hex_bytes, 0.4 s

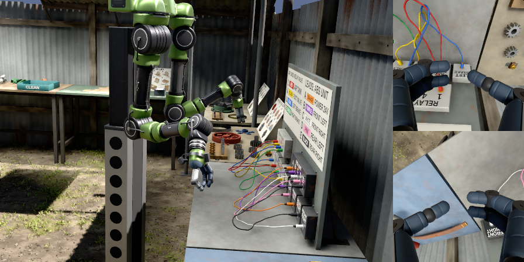R 54 573 1435, 24 96 -10, 41 0 91, 24, tips 0 -21 129, 12 20 131, -12 20 130. L 271 494 2237, 25 97 -2, 8 0 100, 24, tips 0 21 129, 12 -20 131, -12 -20 131. Base. Camera 766, 1 24 97, 100 -5 0

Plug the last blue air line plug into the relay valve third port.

7FC803802800800800CEA80080080080080080080080080080B8167F68017E4803D00800800800800800800800800800800800800
